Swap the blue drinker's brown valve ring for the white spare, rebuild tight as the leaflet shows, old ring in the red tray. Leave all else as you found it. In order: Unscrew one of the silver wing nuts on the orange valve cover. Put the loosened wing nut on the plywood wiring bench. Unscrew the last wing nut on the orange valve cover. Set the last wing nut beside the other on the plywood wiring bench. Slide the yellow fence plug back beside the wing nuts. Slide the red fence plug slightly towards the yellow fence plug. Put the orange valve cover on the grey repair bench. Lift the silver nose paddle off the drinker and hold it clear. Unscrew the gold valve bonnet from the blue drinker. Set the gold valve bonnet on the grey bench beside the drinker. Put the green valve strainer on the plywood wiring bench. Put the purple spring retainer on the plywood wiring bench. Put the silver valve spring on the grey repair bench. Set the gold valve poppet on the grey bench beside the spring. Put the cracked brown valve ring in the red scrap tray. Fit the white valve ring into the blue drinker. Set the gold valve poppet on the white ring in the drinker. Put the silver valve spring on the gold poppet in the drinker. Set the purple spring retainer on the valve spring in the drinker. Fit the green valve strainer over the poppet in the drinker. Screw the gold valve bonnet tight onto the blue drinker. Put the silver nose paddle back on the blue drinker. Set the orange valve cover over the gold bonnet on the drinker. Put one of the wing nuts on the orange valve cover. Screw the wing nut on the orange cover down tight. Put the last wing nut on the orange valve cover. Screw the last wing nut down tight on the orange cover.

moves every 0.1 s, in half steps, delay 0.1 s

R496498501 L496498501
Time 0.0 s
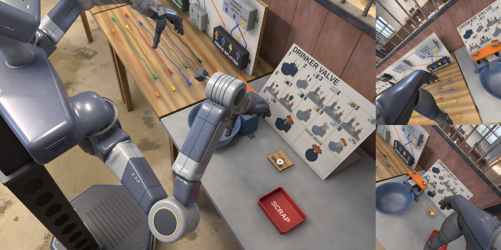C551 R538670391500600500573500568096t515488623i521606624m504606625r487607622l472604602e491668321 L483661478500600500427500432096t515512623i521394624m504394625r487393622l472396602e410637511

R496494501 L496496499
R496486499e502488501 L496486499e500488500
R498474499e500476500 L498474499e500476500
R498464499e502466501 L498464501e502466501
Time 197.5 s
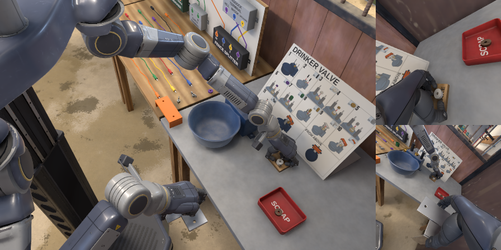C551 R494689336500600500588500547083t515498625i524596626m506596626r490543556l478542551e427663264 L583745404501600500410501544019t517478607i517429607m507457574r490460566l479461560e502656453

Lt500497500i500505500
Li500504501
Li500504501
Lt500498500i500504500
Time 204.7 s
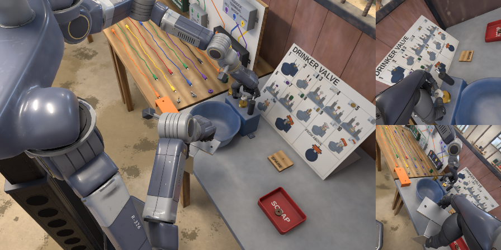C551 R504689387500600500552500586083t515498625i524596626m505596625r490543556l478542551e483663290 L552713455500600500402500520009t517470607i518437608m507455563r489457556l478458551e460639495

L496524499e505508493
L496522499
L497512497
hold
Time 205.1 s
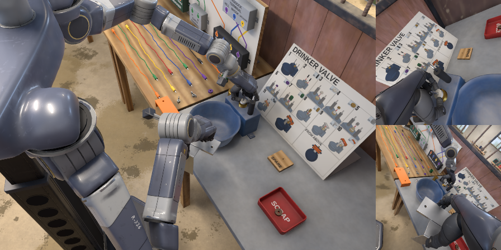C551 R504689387500600500552500586083t515498625i524596626m505596625r490543556l478542551e483663290 L552718455500600500402500520009t517470607i518437608m507455563r489457556l478458551e460641494

hold
Lt500496499i501507496
L499496497t500499500i500503499
Lt500501500i500499500
L498494499t500502500i500498500
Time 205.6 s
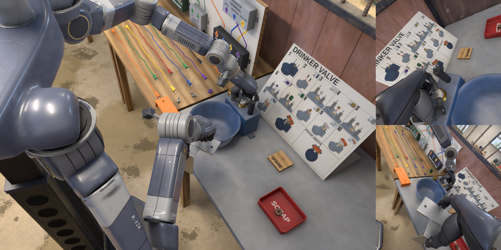C551 R504689387500600500552500586083t515498625i524596626m505596625r490543556l478542551e483663290 L552718455500600500402500520009t517470607i518437608m507455563r489457556l478458551e460641494

L498482499t500503500i500496500
Rt502539498i498479501m500482498 L498466499t500505501i500496500
L498446499t499506500i499493499m500501505r500502503l500502504
L495432502i499495499m500502507r501503504l500501503e498462514
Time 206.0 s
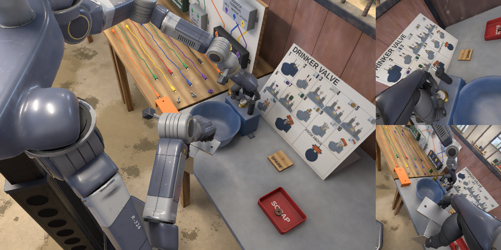C551 R504689387500600500552500586083t515498625i524596626m506596625r490543556l478542551e483663290 L552714454500600500402500520015t517474607i518433608m507455563r489457556l478458551e460640495

L485424511t500502499m500501508r500502506l501502506e487456523
L469426524500496500500m500500506l501501503e471460529
L446454543500492500500m500500505r500500503l500500502e446476537
L427488559500492500500r500500502l500500502e426492539
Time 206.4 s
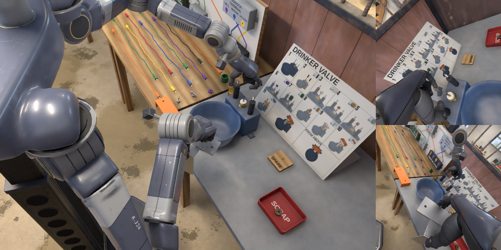C551 R504689387500600500552500586083t515498625i524596626m506596625r490543556l478542551e483663290 L549699457500600500402500519021t517478607i517428608m507456571r490460562l478461556e456631500

L418506564500490500500r500500502e414502537
L418516564498488499500r500500502e413504529
L425534558500490500500r500500502l501500502
L435554549499490502500
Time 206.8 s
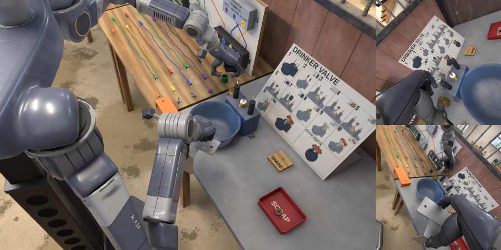C551 R504689387500600500552500586083t515498625i524596626m506596625r490543556l478542551e483663290 L532699471501600500401501511020t517478607i517428608m507457574r490460564l478461558e437630508

L453576537
L468590526e473546491
L482598512e495550485
L491598505e507552481
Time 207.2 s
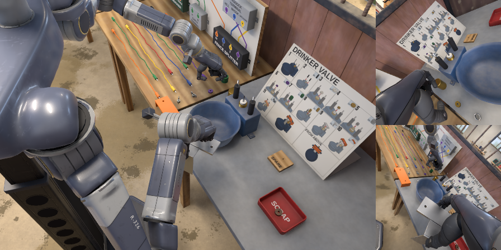C551 R504689387500600500552500586083t515498625i524596626m506596625r490543556l478542551e483663290 L522714479500600499400500507020t517478607i517428608m507457574r490460566l479461559e426639508

L496590499e513548479
L496574499e512540481
L496540499e507524488
L498510499e504508495
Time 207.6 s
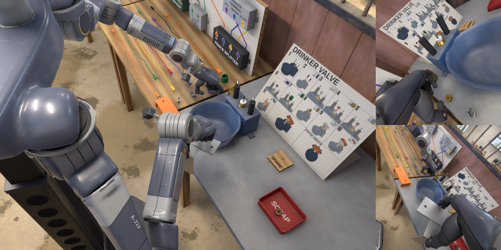C551 R504689387500600500552500586083t515498625i524596626m506596625r490543556l478542551e483663290 L521734480500600499400500507020t517478607i517428608m507457574r490460566l479461559e427649504

L498498499e503500499
Le503502499
hold
hold
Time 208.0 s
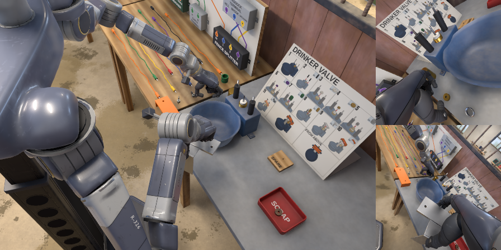C551 R504689387500600500552500586083t515498625i524596626m506596625r490543556l478542551e483663290 L521736480500600500400500507020t517478607i517428608m507457574r490460566l479461559e427650503

L498524499t500499500
L498548499t500497499i500503499m500500499r500500499l500500499
L499548497t500499500i499500500m499500500r500500501l500501500
L499534497t500497499i500502499r500500499e513514490
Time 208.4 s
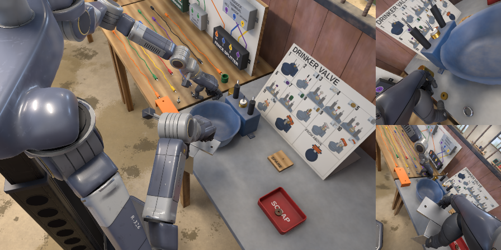C551 R504689387500600500552500586083t515498625i524596626m506596625r490543556l478542551e483663290 L521741480500600500400500507019t517477606i517429607m507457574r490460566l479461559e428653502

L497524497t500501500i500500501m500500501r500500501l500500501e509510493
L498516499t500498500i500503500m501500500r500500499l500499500e507508494
L498506499t500496499i501505499m500500497r500500497l501499498e506504496
Lt500500501i500499500m500499500r500500501l501500500e503500499
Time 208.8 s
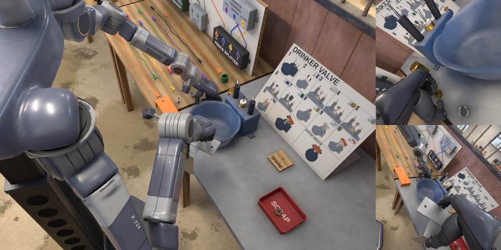C551 R504689387500600500552500586083t515498625i524596626m506596625r490543556l478542551e483663290 L521748480500600500400500507017t517476606i517430608m506457574r490460566l478461560e430655500

Lt500502500m500500501r500500501
Li499497501m500500502
Lt500497500i500504501
Lt501496500
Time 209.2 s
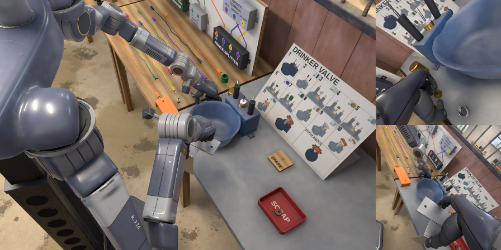C551 R504689387500600500552500586083t515498625i524596626m506596625r490543556l478542551e483663290 L521748480500600500400500507017t517476606i517430607m506456574r490460566l479461560e430656500

Li501505500
Lt501497500i501505500
Lt500498500i501505500
Lt500498500i500505500
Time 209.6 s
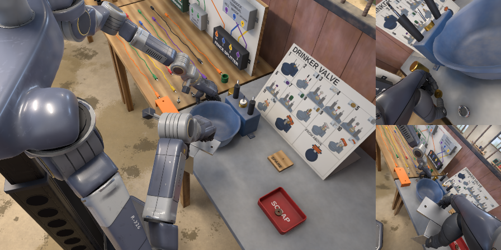C551 R504689387500600500552500586083t515498625i524596626m506596625r490543556l478542551e483663290 L521748480500600500400500507011t518472606i518436608m506457574r490460566l479461560e430655500

Lt500497500i500505500
Lt500500499i500501499
Lt500498498i500503498m500500498r500500498l500500498
Lt500495497i501505497m500500497r500500497l500500497
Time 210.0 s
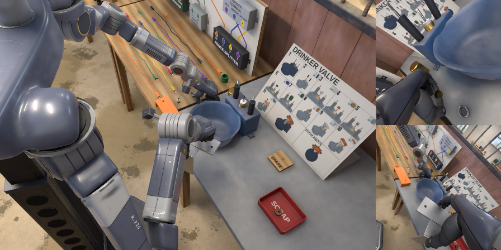C551 R504689387500600500552500586083t515498625i524596626m506596625r490543556l478542551e483663290 L521748480500600500400500507008t517471607i518439608m506457574r490460566l479461560e430655500

L499496497m500500497
L499484497t500494498i501507497m500500497r500500497l501500497
L498470499m500500497r500500497
L498454499m500500497l501499498e492478514
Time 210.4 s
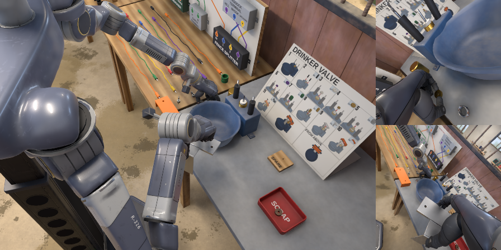C551 R504689387500600500552500586083t515498625i524596626m506596625r490543556l478542551e483663290 L521747480500600500400500507006t518469606i518439608m506456571r490460563l479461557e430655500

L498438499m500500497r500500497l500500498e491470518
L498420499e489460522
L499408497m500500497r500499497l500500498e490452524
L501402496e493446523
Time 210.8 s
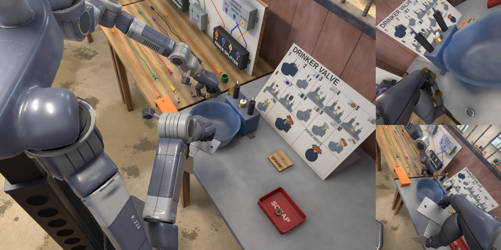C551 R504689387500600500552500586083t515498625i524596626m506596625r490543556l478542551e483663290 L521734480500600500400500507006t518469606i518439608m506456567r490460559l479461554e427649504

L504400495m500500497l500499498e498444521
L512402487e511448515
L524406477m500499498r500499499l500499499e526452510
L540420464500504500500e546458503
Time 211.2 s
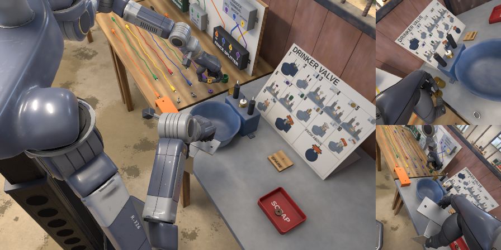C551 R504689387500600500552500586083t515498625i524596626m506596625r490543556l478542551e483663290 L522712479500600500400500507006t518469606i518439608m506456564r490459557l479460552e426637508

L554438453500510500500e565470494
L566460443500510500500r499499499l500499499e580480485
L572476439500510500500
L576486436501510498500
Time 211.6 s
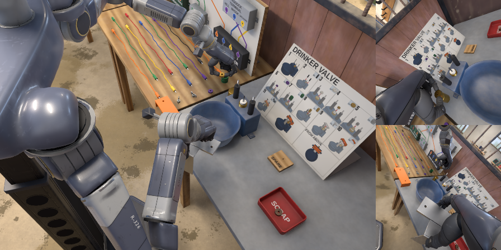C551 R504689387500600500552500586083t515498625i524596626m506596625r490543556l478542551e483663290 L534698469500600500401500512007t518469606i518439608m506455563r490458557l478459551e439630507

L573496437501510498500
L557518450501508498500
L538536466500506500500e548520466
L517544483e527520476
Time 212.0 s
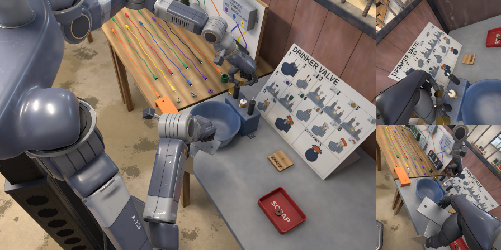C551 R504689387500600500552500586083t515498625i524596626m506596625r490543556l478542551e484664290 L550699457500600500402500519007t518469606i518439608m506455563r490458556l478458551e456632500

L502542494e510522487
L496526500
hold
hold
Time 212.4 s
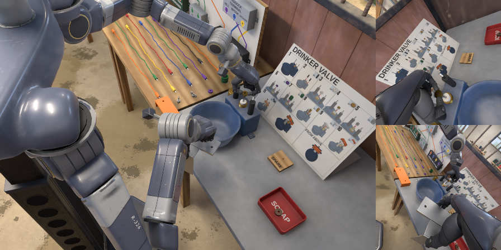C551 R504689387500600500552500586083t515498625i524596626m506596625r490543556l478542551e483663290 L552707454500600500402500521007t518469606i518439608m506455563r490458556l478458551e460636496

L498498499501500498500
hold
hold
hold
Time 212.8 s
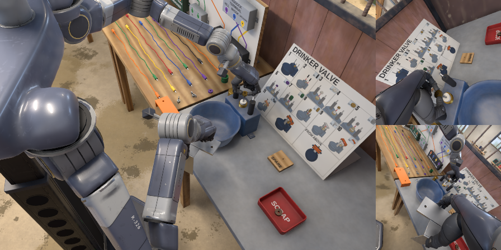C551 R504689387500600500552500586083t515498625i524596626m506596625r490543556l478542551e483663290 L552707455500600500402500521007t518469606i518439608m506455563r490458556l478458551e459636496

hold
hold
L497498501
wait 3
L499502497
L499504497
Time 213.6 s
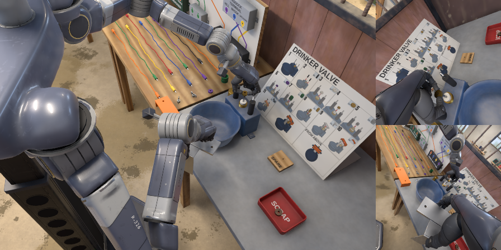C551 R504689387500600500552500586083t515498625i524596626m506596625r490543556l478542551e483663290 L552707455500600500402500520007t518469606i518439608m506455563r490458556l478458551e459636496

L497506497
L497506497
L498506499
L498506499
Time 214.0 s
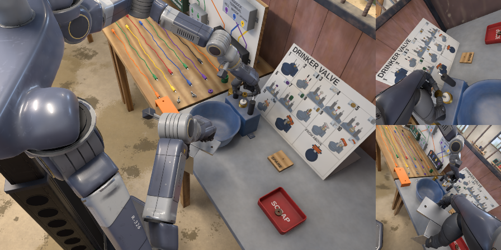C551 R504689387500600500552500586083t515498625i524596626m506596625r490543556l478542551e483663290 L552709454500600500402500521007t518469606i518439608m506455563r490458556l478458551e459637496

L496504499
hold
hold
L498510499
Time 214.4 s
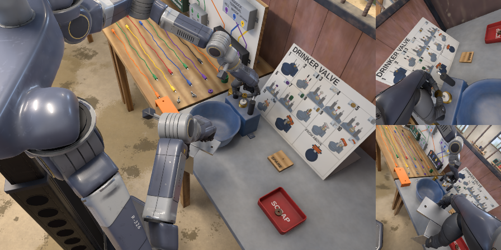C551 R504689387500600500552500586083t515498625i524596626m506596625r490543556l478542551e483663290 L552710455500600500402500521007t517469606i518439608m506455563r490458556l478458551e459638496

L498522499
L498528499
L498526499
L496514499
